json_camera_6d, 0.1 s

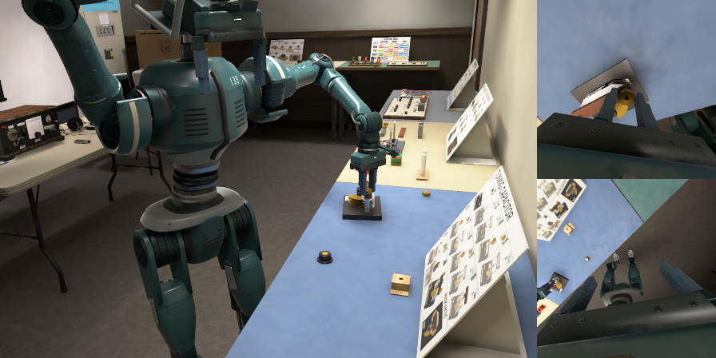R -62 -169 840, 4 94 34, -76 25 -60, 110. L 305 32 1464, 4 94 33, -79 23 -56, 31. Base. Camera 631, -4 -94 -34
{"right": {"position": [-0.062, -0.169, 0.840], "rotation": [0.646, 0.231, -0.727, -0.762, 0.249, -0.598], "gripper": 0.110}, "left": {"position": [0.305, 0.032, 1.464], "rotation": [0.605, 0.236, -0.760, -0.795, 0.229, -0.562], "gripper": 0.031}, "base": [0.000, 0.000, 0.000]}

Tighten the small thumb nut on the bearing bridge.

{"right": {"position": [-0.062, -0.169, 0.840], "rotation": [0.647, 0.231, -0.727, -0.762, 0.249, -0.598], "gripper": 0.110}, "left": {"position": [0.305, 0.032, 1.464], "rotation": [0.604, 0.237, -0.761, -0.796, 0.229, -0.560], "gripper": 0.038}, "base": [0.000, 0.000, 0.000]}
